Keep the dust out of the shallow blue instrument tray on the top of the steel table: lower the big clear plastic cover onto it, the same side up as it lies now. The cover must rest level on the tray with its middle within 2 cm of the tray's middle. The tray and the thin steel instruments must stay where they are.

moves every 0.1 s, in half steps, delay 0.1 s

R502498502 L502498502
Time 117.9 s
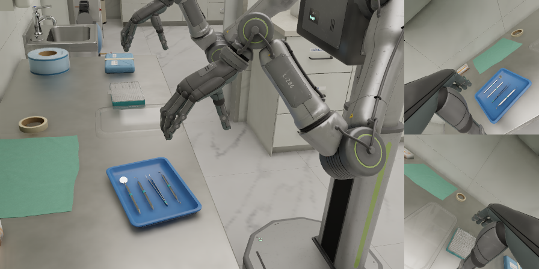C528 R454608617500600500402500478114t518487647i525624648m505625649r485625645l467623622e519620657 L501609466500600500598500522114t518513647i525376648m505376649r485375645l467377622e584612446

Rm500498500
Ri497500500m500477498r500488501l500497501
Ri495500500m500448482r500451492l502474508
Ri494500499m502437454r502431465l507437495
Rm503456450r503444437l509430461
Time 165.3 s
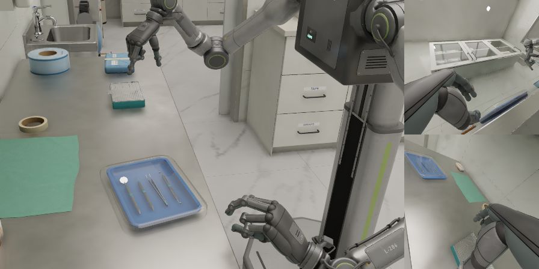C528 R452628618500600500433500426083t518487647i518624648m507552589r488548579l474546571e518630675 L525654441413527540525596489031t518469648i528420649m507420649r488452578l475454571e645637449

hold
hold
hold
hold
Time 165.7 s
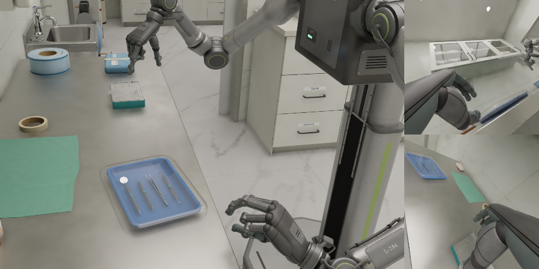C528 R452627618500600500433500426083t518487647i518624648m507552589r488548579l474546571e518630675 L525654441413527540525596489031t518469648i528420649m507420649r488452578l475454571e645637449

hold
hold
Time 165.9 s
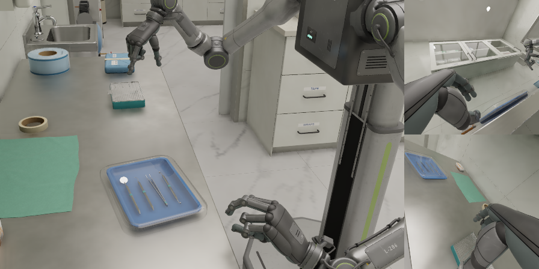C528 R452627618500600500433500426083t518487647i518624648m507552589r488548579l474546571e518630675 L525654441413527540525596489031t518469648i528420649m507420649r488452578l475454571e645637449

hold
hold
hold
hold
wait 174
done
